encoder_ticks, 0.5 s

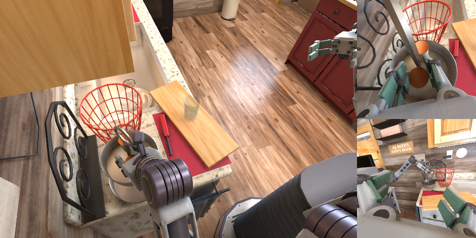R joints 42 21 -10 109 -62 87 -12, 462 -57 371, -28 96 -7, 89 23 -41, 112. L joints -43 51 77 132 -114 85 21, 387 619 227, 66 26 -71, 38 -92 1, 42. Torso joints 347. Camera 122 589 742, 55 -22 -81, -33 -94 4
2526,2287,1936,3289,1348,3037,1915,112,1555,2624,2921,3550,749,3015,2290,42,347

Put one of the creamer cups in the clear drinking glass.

2526,2287,1937,3289,1348,3037,1915,112,1587,2665,3039,3588,839,3149,2327,38,347
